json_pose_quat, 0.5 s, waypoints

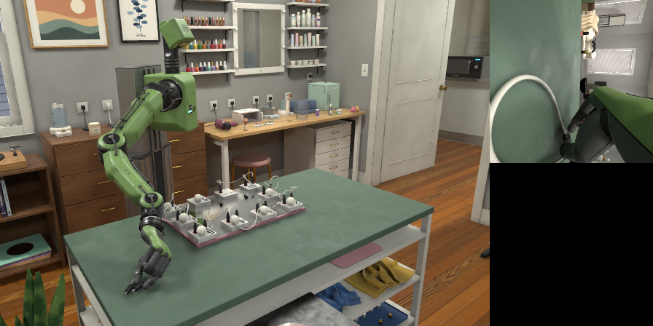R 340 -805 853, -22 -77 -60, 95 -31 6, 9, tips 15 30 124, 16 65 125, 7 43 74, -10 40 66. Base. Camera 843 -1531 1415, -29 91 -29, 96 29 -2
{"arm": {"position": [0.340, -0.805, 0.853], "rotation": [0.284, 0.732, 0.512, -0.348], "gripper": 0.009, "thumb": [0.015, 0.030, 0.124], "index": [0.016, 0.065, 0.125], "middle": [0.007, 0.043, 0.074], "ring": [-0.010, 0.040, 0.066]}, "base": [0.000, 0.000, 0.000]}

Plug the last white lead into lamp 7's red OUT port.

{"arm": {"position": [0.340, -0.812, 0.853], "rotation": [0.283, 0.732, 0.513, -0.348], "index": [0.015, 0.065, 0.125], "middle": [0.006, 0.044, 0.074]}, "base": [0.000, 0.000, -0.001]}
